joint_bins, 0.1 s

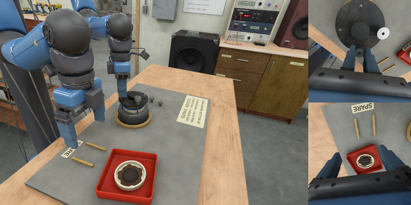R joints 25 10 103 0 -113 -16, 451 -386 1005, 0 0 -100, 15 99 0, 94. L joints -44 29 72 0 -101 -109, 457 -153 989, 0 0 -100, 45 -89 0, 23. Torso joints 825. Base. Camera 655 -673 1287, -12 84 -52, 98 18 7

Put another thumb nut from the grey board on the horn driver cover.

128 128 128 128 128 128 255 128 128 128 128 128 127 102 128 128 128 128
